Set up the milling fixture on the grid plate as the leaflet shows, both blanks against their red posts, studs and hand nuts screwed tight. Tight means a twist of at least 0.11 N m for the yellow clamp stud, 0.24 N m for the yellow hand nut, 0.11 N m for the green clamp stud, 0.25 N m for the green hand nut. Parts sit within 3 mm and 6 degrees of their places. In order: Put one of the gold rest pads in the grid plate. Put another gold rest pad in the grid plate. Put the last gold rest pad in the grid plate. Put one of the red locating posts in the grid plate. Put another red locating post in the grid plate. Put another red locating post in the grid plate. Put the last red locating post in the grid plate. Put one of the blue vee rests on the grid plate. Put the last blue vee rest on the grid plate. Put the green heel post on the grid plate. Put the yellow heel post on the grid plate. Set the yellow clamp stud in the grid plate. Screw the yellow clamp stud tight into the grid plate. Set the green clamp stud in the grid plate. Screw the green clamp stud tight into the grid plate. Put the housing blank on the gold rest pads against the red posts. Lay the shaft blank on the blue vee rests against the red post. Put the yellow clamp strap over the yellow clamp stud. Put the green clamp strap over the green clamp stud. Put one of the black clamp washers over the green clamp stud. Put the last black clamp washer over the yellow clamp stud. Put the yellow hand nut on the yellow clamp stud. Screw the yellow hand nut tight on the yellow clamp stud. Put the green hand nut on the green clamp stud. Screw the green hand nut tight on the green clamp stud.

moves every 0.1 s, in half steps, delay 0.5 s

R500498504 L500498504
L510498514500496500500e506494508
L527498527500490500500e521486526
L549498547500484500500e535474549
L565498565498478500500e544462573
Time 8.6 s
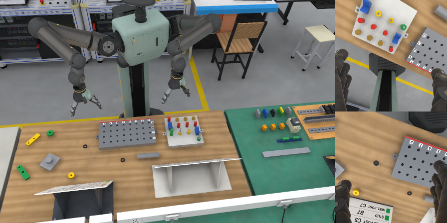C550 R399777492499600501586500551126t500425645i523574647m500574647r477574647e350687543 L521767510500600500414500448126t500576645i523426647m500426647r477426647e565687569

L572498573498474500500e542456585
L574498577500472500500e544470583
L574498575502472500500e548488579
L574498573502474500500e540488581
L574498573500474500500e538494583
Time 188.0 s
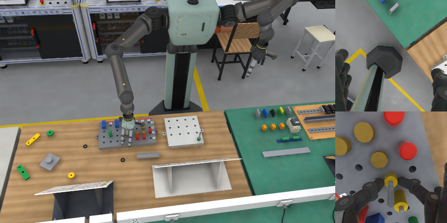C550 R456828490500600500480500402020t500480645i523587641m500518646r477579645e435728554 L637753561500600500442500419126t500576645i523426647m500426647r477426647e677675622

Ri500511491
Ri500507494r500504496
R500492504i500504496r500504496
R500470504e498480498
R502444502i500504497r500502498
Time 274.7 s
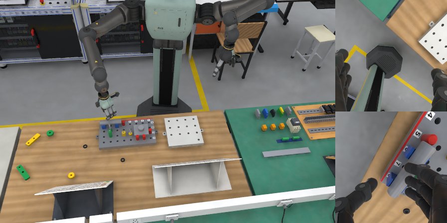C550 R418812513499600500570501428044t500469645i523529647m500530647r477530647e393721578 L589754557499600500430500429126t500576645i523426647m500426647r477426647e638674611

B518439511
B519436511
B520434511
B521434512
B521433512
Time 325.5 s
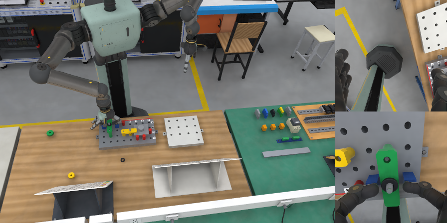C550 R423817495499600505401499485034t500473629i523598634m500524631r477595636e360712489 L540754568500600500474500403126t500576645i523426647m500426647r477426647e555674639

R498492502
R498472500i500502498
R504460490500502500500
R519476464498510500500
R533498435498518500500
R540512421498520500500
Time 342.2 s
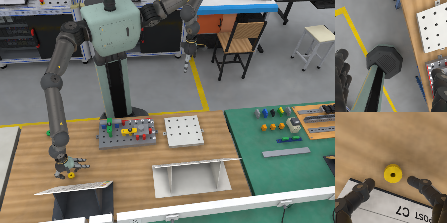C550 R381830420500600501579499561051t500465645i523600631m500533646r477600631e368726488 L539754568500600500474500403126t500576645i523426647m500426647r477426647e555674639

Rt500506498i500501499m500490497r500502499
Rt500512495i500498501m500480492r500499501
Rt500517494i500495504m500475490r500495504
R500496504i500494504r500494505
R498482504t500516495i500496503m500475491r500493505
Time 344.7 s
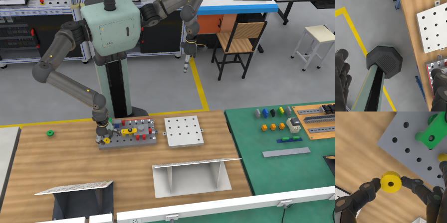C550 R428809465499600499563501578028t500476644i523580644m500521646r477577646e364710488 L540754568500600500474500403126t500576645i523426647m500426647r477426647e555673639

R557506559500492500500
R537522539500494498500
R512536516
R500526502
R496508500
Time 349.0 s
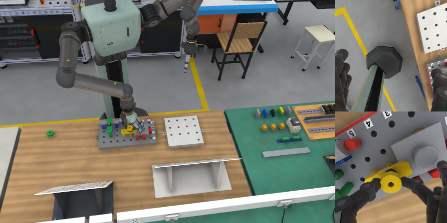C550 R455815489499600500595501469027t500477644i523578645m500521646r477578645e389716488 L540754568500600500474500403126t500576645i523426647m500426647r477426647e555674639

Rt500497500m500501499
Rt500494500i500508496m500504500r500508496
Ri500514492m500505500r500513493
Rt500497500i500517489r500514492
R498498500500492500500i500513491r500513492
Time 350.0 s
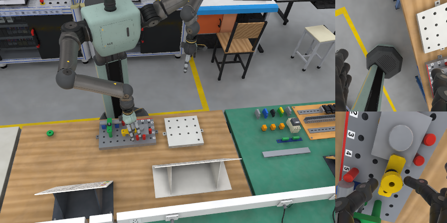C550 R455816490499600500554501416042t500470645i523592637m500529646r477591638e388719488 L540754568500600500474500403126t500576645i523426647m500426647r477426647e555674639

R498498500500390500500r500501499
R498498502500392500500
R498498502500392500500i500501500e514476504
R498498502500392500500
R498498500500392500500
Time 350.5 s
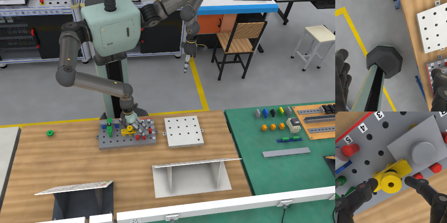C550 R455816489499600500597501476042t500470645i523601630m500529646r477602630e389714488 L540754568500600500474500403126t500576645i523426647m500426647r477426647e555674639

R498500500500388500500e518472508
R498498500500390500500
R498498502500390500500
R498498502500390500500
R498498500500390500500e504492502
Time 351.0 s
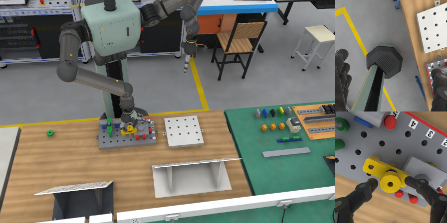C550 R455815490499600500571501571042t500470645i523604628m500529646r477602629e392707489 L540754568500600500474500403126t500576645i523426647m500426647r477426647e555673639

R498498500500390500500e498506498
R496500500500390500500
R498498500500392500500e500498500
R498498502500390500500
R496500502500392500500e502502500
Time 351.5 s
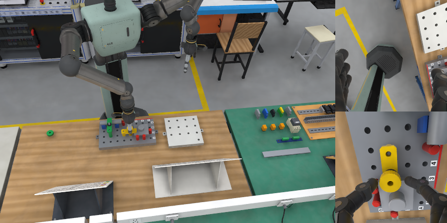C550 R455816490499600500475500597042t500470645i523603629m500529646r477602629e396700491 L540754568500600500474500403126t500576645i523426647m500426647r477426647e555674639

R498498502500390500500e502502500
R496498502500390500500e498508498
R496498500500388500500
R498500500500390500500t500501500m500499500e502504500
R498498500500392500500t500505500m500496500
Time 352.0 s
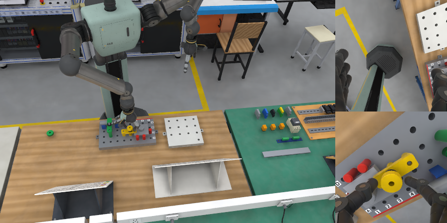C550 R455816489499600500404499527042t500470645i523603629m500529646r477602629e396700491 L540754568500600500474500403126t500576645i523426647m500426647r477426647e555674639

R498498502500398500500t500508500m500492500
R498498502500436500500t500510500m500490500
R496500502500478500500t500503499m500496499
R498498500t500509497i500497502m500484495r500496504
Rt500518493i500495505m500470487r500494505
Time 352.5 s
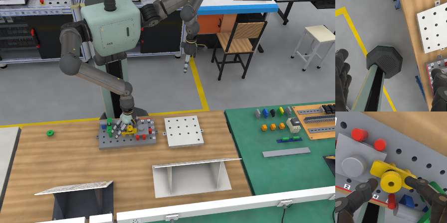C550 R455815489499600499428499430042t500470645i523603629m500529646r477602629e396700491 L540754568500600500474500403126t500576645i523426647m500426647r477426647e555674639

R498498502500508500500t500523490i500494505m500464482r500494505
R498498502500546500500t500523490i500494505r500494505
R498498502500588500500t500525489i500494505m500463481r500494505
R498498502500606498500i500493505r500493505
R498498502500612498500i500493505
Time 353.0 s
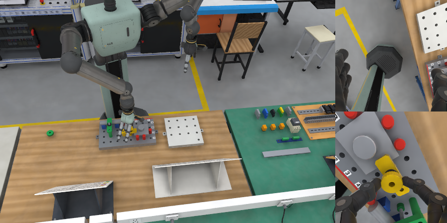C550 R455816489499600499470499405029t500477644i523602630m500523646r477602630e398697492 L540754568500600500474500403126t500576645i523426647m500426647r477426647e555674639

R496498502500610500500t500524490
R496498502500610500500i500496503r500496503
R498498502500610500500i500498501r500495503e494524496
R498498502500612500500i500499500r500497502
R496498502500610500500i500501499r500499500
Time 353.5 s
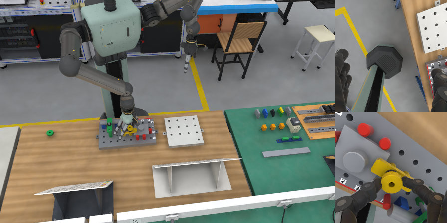C550 R455816489499600499424499434026t500478644i523593637m500522646r477592638e395702490 L540754568500600500474500403126t500576645i523426647m500426647r477426647e555674639

R496498502500610498500r500499500
R498498502500610500500
R498498502500610500500r500497502e498520498
R498498502500610500500m500464482r500496502
R498498504500608500500e500508500
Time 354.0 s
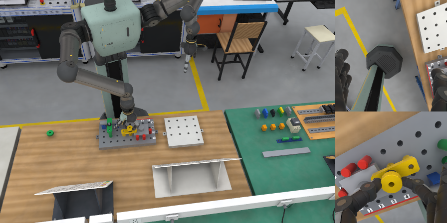C550 R455816489499600500405499532026t500478644i523585643m500522646r477586642e392709489 L540754568500600500474500403126t500576645i523426647m500426647r477426647e555674639

R498498502500610500500e502500500 Le500502496
R498498502498610500500
R498498502498610500500r500498501e504502500
R498498502500608500500e504498500 Le500498496
R498498502500608500500e504500500
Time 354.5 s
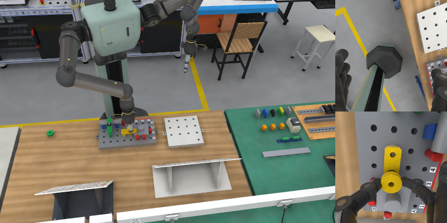C550 R455816489499600500480500598026t500478644i523584643m500521646r477583643e389716488 L540754568500600500474500403126t500576645i523426647m500426647r477426647e555673639

R498498502500610500500e504500500
R498498502500608500500e502502500 Le500496494
R498498502500610500500e504498500
R498498502498612500500
R498498502498612500500t500519493i500504498m500472488e502508500
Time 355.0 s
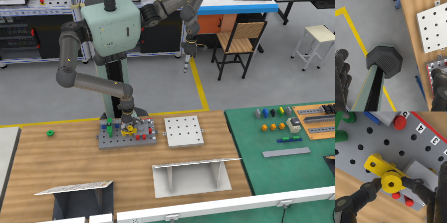C550 R455816489499600500574501567026t500478644i523584643m500521646r477580645e389716488 L540754568500600500474500403126t500576645i523426647m500426647r477426647e555674639

R498498502500610500500t500507498i500501499m500490497e502508500
R498498502500602500500t500499500i500499500m500500501
R496498500500564500500m500501500
R496500500500522500500t500499500
Ri500502499m500500499
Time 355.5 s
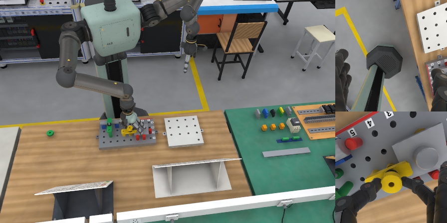C550 R455816489499600500596501470026t500478644i523584643m500521646r477579645e389717488 L540754568500600500474500403126t500576645i523426647m500426647r477426647e555674639

R498498502t500497500i500504498m500502500r500504498
Rt500494500i500509495m500505500r500511494
Rt500493500i500512492m500505500r500514492
Rt500496500i500511491r500513491
R498500500500492498500m500501500r500511492
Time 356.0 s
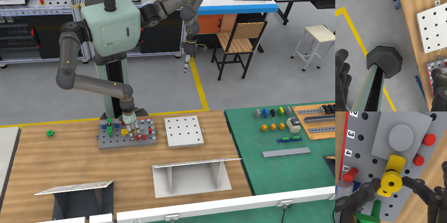C550 R455816489499600500554501416031t500476644i523584643m500524646r477579645e388720488 L540754568500600500474500403126t500576645i523426647m500426647r477426647e555674639

R498500500500454498500i500507494r500510492e504486500
R496498502500414500500
R500496502500394500500i500506495
R498498502500390500500r500502498
R498498500500390500500i500504496e512472502
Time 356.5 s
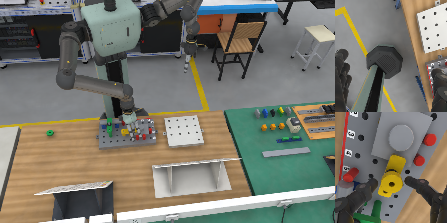C550 R455816489499600500554501416042t500469645i523595636m500529646r477593637e388720488 L540754568500600500474500403126t500576645i523426647m500426647r477426647e555674639

R498500500500388500500
R498498500500390500500i500502498
R496498502500392500500i500504496
R498498502500392500500i500504496e512476504
R498498500500392500500
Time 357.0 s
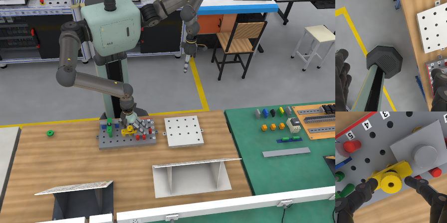C550 R455816490499600500599501486042t500469645i523601631m500529646r477602630e389715488 L540754568500600500474500403126t500576645i523426647m500426647r477426647e555674639

R498498500500392500500e514472506
R498498502500390500500
R498498502500392500500
R498498502500392500500
R498498500502390500500e508490504
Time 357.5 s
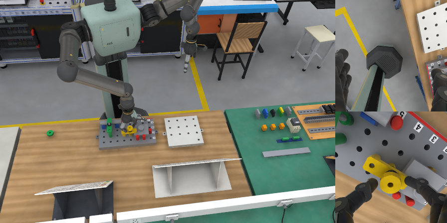C550 R455816490499600500562501578042t500469645i523600631m500529646r477602629e392708489 L540754568500600500474500403126t500576645i523426647m500426647r477426647e555673639

R498500500502390500500
R498500500500392498500e500500500
R496498502500392498500e500500500
R496498502500392500500e502502500
R498498500498390500500e504508500
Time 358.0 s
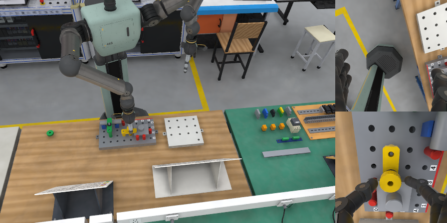C550 R455816490498600499464500593042t500469645i523600632m500529646r477602629e396701491 L540754568500600500474500403126t500576645i523426647m500426647r477426647e555673639

R498498500500390500500e502504500
R496498500500392500500e502502500
R498498500500392500500e502500500
R496500502500390500500t500501500i500503497m500499500e502504500
R498498502500390500500t500504500m500495500
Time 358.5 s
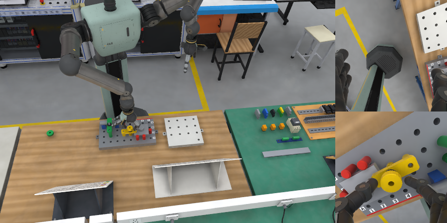C550 R455816490499600500401499516042t500469645i523600632m500529646r477602629e396700491 L540754568500600500474500403126t500576645i523426647m500426647r477426647e555674639

R498498502500398500500t500508500m500492500
R498498500500434500500t500511500m500490500
Rt500503500i500503497m500495499r500500501
Rt500508497i500501499m500485494r500496504
Rt500517493i500498501m500471487r500494505
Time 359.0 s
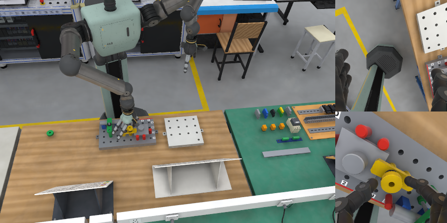C550 R455816490499600500435499424041t500470645i523599632m500529646r477602629e396700491 L540754568500600500474500403126t500576645i523426647m500426647r477426647e555674639

R498498502500508498500t500523490i500496503m500465482r500492506
R498498502500546498500i500495504r500493505
R498498502500588500500t500525490i500497502m500464482r500493505
R498496502500604500500t500524490i500498501r500493504
R498498502500608500500i500498501r500493504
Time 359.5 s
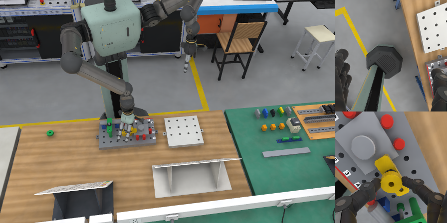C550 R455816489499600500470499405028t500476644i523598633m500522646r477601631e398697492 L540754568500600500474500403126t500576645i523426647m500426647r477426647e555674639

R498498502500612500500i500496502m500463482r500493504
R498496502500612500500i500494503r500493504
R498498502500608500500
R498498502500608500500i500494503r500493503
R496498502500610500500i500494503e492520496
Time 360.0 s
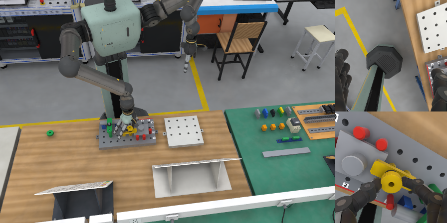C550 R455816489499600500418499442026t500478644i523590639m500522646r477589639e395702490 L540754568500600500474500403126t500576645i523426647m500426647r477426647e555674639

R496498502500610500500
R498498502498610500500
R498498502498610500500
R496498502500612500500
R496498502500608498500e496510498
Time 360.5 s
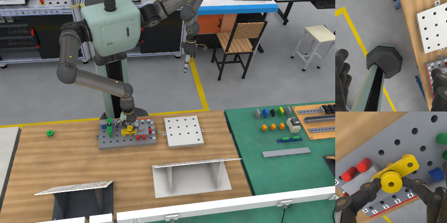C550 R455816489499600500409499541026t500478644i523582643m500521646r477579644e391710489 L540754568500600500474500403126t500576645i523426647m500426647r477426647e555674639

R498498502500608500500e504498500
R498498502500610500500e504502500
R498498502500610500500e504498500
R498498502500612500500
R498498502500608500500e504498500
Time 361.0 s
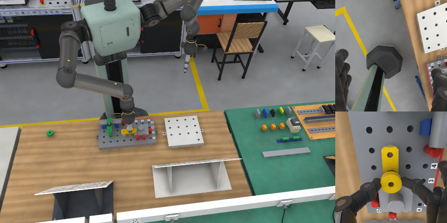C550 R455816489499600500490500599026t500477644i523579645m500521646r477578645e389717488 L540754568500600500474500403126t500576645i523426647m500426647r477426647e555673639

R498498502498610500500e504496502
R498498502498610500500e504504500
R498498502500608500500e502500500 Le500498494
R496498502500610500500e502504500
R498498502500610500500t500519493i500499500m500472488e504496500 Le500498494
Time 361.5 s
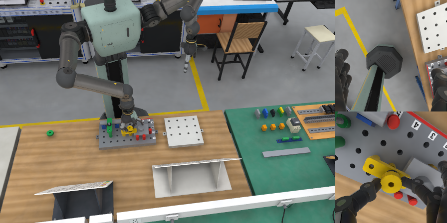C550 R455816489499600500581501559026t500477644i523579645m500521646r477578645e389717488 L540754568500600500474500403126t500576645i523426647m500426647r477426647e555674639

R498498502500612500500t500506498m500490497
R498498502500604500500t500499500i500501500m500500501e502508500
R498498502500564500500i500501500m500501500
Rt500499500
Rm500500499
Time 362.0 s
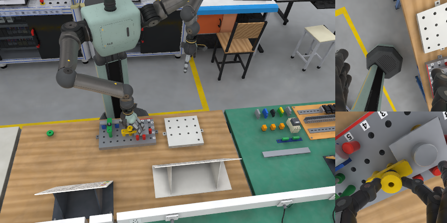C550 R455816489499600500592501461026t500477644i523579645m500521646r477578645e389717488 L540754568500600500474500403126t500576645i523426647m500426647r477426647e555674639

R496500500500500500500t500497500i500501499m500502500r500502499
Rt500494500i500509495m500505500r500509496
Rt500494500i500514492m500506500r500516491
Ri500516490m500504500
R498498502500492500500i500513491m500501500r500512492
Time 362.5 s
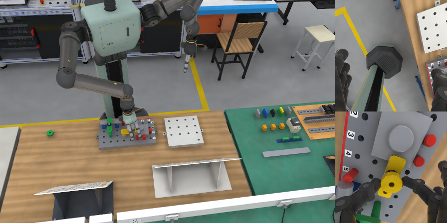C550 R455816490499600500554501416031t500475644i523579645m500524646r477578645e389718488 L540754568500600500474500403126t500576645i523426647m500426647r477426647e555674639

R498498502500454500500i500510492r500509494
R498498500500414498500r500507495
R498498500500394498500i500504497r500505496
R498498500500392500500r500503497e512476502
R498498502500388500500
R498498502500390500500
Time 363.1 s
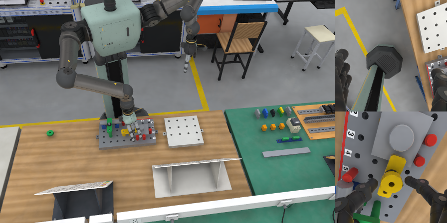C550 R455816489499600500556501417043t500469644i523596635m500529646r477594636e389718488 L540754568500600500474500403126t500576645i523426647m500426647r477426647e555674639

R498498502500392500500r500501499e514474504
R498498500500390500500
R498498500500388500500
R498498502500392500500e514474506
R498498502500392500500
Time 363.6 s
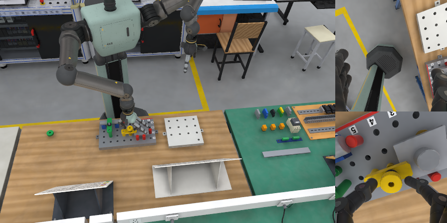C550 R455816489499600500600501496043t500469644i523603629m500529646r477602630e390712488 L540754568500600500474500403126t500576645i523426647m500426647r477426647e555674639

R498498502500390500500
R498498500500390498500e514474508
R496498500500390500500e512486506
R496498500500392500500e504498502
R498500500500392500500e498506498
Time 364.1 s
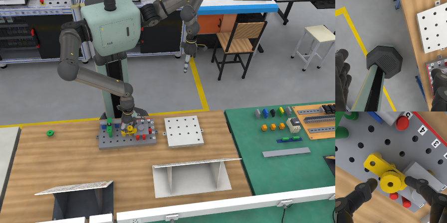C550 R455816489499600500554501584043t500469644i523602629m500529646r477602629e394705489 L540754568500600500474500403126t500576645i523426647m500426647r477426647e555673639

R498498500500392500500
R498498502500390500500e502502500
R498498502500390500500e498508498
R496500502500390500500e502504500
R498498500500390500500e506500502
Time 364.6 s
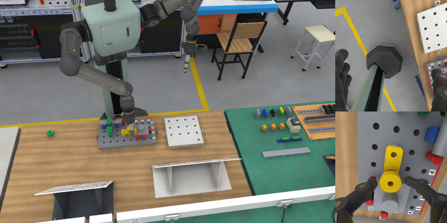C550 R455816490499600500454500589043t500469644i523602629m500529646r477602629e396700491 L540754568500600500474500403126t500576645i523426647m500426647r477426647e555674639

R498498500500390500500e506500502
R498498500500392500500e498506498
R496500502500390500500t500501500m500499500
R496500502500392500500t500504500m500495500e502502500
R498498502500396500500t500508500m500492500
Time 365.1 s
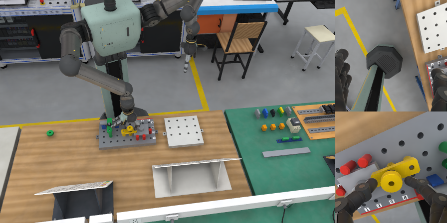C550 R455816489499600500400499506043t500469644i523602629m500529646r477602629e396700491 L540754568500600500474500403126t500576645i523426647m500426647r477426647e555674639

R498498500500436500500t500511500m500490500
R498498500500478500500t500502500m500496499r500500501
Rt500508497i500498502m500485494r500497503
Rt500517493i500495504m500471486r500494505
R498498502500508498500t500522490i500492506m500464481r500494505
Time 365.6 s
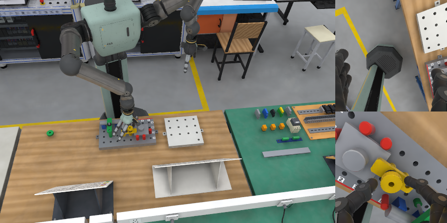C550 R455816489499600499444499417040t500470644i523602629m500528646r477602629e396700491 L540754568500600500474500403126t500576645i523426647m500426647r477426647e555674639

R498498502500546498500i500493505m500466483r500494505
R498498502500586500500t500523490i500494505m500464482r500494505
R498496502500606500500t500523491i500493504r500493505
R498496502500612500500i500493504r500493505
R498496502500608500500i500493504r500494504
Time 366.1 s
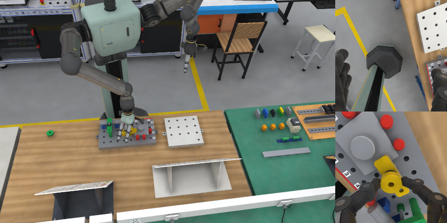C550 R455816489499600500469499405028t500476644i523600631m500522646r477600631e397699491 L540754568500600500474500403126t500576645i523426647m500426647r477426647e555674639

R498496502500608500500i500493504r500495503
R498498502500610500500i500493504
R498498502500610500500i500493503r500497501e492522496
R496496502500610500500i500495502r500497501
R498498502498608500500r500496502
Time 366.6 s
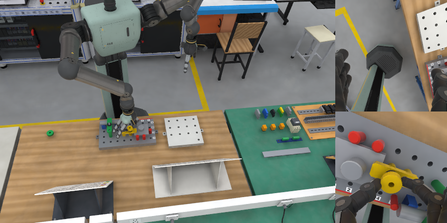C550 R455816489499600500412499452026t500477643i523588640m500522645r477590639e393705489 L540754568500600500474500403126t500576645i523426647m500426647r477426647e555674639

R498498502498610500500r500495502
R498498502500610500500
R498498502500610500500r500496502e500506500 Le500498496
R498498502500610500500e502494502
R498498502500610500500
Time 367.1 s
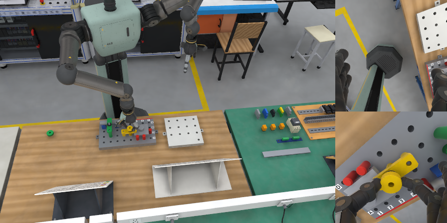C550 R455816489499600500414499551026t500477644i523579644m500521645r477584642e390713488 L540754568500600500474500403126t500576645i523426647m500426647r477426647e555674639

R498498502500610500500e502504500
R498498502500608500500e504500500
R498498502498610500500e502498502
R498498502500610500500e504498500
R498498502500610500500e500500502
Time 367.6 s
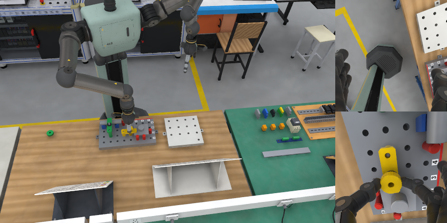C550 R455816489499600500500500600026t500477644i523578645m500521645r477578645e389716488 L540754568500600500474500403126t500576645i523426647m500426647r477426647e555674639

R496496502500610500500e500500500
R496498502500610500500e500504500
R498498502498608500500e502500500 Le500494494
R496498502498610500500t500518493m500472488e506496500
R496498502500608500500t500506498m500490497
